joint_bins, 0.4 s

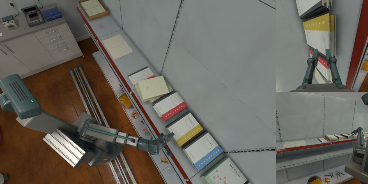R joints 73 113 62 62 38 -76 -130, 368 -589 105, 72 -32 -62, -52 34 -78, 22. Torso joints 679. Base. Camera 93 -460 1115, 39 25 -89, 55 -83 1

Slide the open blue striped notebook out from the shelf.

108 141 124 124 112 128 141 67 128 128 128 128
